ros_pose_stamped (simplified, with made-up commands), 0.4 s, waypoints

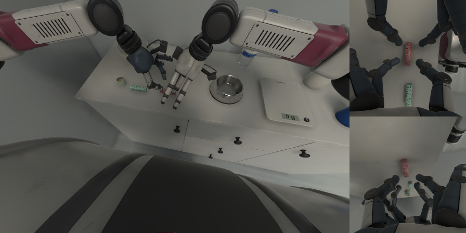R 553 77 64, -5 44 -90, -100 0 6, 36, tips 0 -28 145, 23 100 132, 0 26 146, -23 103 129. L 556 128 66, 5 -46 -89, -100 1 -6, 35, tips 0 28 144, 23 -103 129, 0 -25 147, -23 -99 132. Camera 244 13 405, 45 9 -89, 20 -98 0
right_pose: {position: {x: 0.5533, y: 0.0774, z: 0.0638}, orientation: {x: -0.683, y: 0.695, z: 0.178, w: 0.140}}
right_gripper: {position: 0.0361}
right_thumb: {thumb_x: 0.0000, thumb_y: -0.0280, thumb_z: 0.1452}
right_index: {index_x: 0.0230, index_y: 0.0995, index_z: 0.1319}
right_middle: {middle_x: 0.0000, middle_y: 0.0258, middle_z: 0.1463}
right_ring: {ring_x: -0.0230, ring_y: 0.1026, ring_z: 0.1292}
left_pose: {position: {x: 0.5563, y: 0.1280, z: 0.0657}, orientation: {x: 0.679, y: -0.694, z: 0.187, w: 0.147}}
left_gripper: {position: 0.0353}
left_thumb: {thumb_x: 0.0000, thumb_y: 0.0275, thumb_z: 0.1445}
left_index: {index_x: 0.0230, index_y: -0.1026, index_z: 0.1288}
left_middle: {middle_x: 0.0000, middle_y: -0.0255, middle_z: 0.1466}
left_ring: {ring_x: -0.0230, ring_y: -0.0991, ring_z: 0.1323}

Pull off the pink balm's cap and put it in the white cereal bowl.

right_pose: {position: {x: 0.5544, y: 0.0796, z: 0.0197}, orientation: {x: -0.683, y: 0.695, z: 0.178, w: 0.140}}
right_thumb: {thumb_x: 0.0000, thumb_y: -0.0279, thumb_z: 0.1452}
right_index: {index_x: 0.0230, index_y: 0.1038, index_z: 0.1277}
right_middle: {middle_x: 0.0000, middle_y: 0.0262, middle_z: 0.1464}
right_ring: {ring_x: -0.0230, ring_y: 0.1027, ring_z: 0.1295}
left_pose: {position: {x: 0.5562, y: 0.1321, z: 0.0256}, orientation: {x: 0.680, y: -0.694, z: 0.187, w: 0.147}}
left_gripper: {position: 0.0360}
left_thumb: {thumb_x: 0.0000, thumb_y: 0.0281, thumb_z: 0.1444}
left_index: {index_x: 0.0230, index_y: -0.1022, index_z: 0.1286}
left_middle: {middle_x: 0.0000, middle_y: -0.0264, middle_z: 0.1461}
left_ring: {ring_x: -0.0230, ring_y: -0.1035, ring_z: 0.1280}
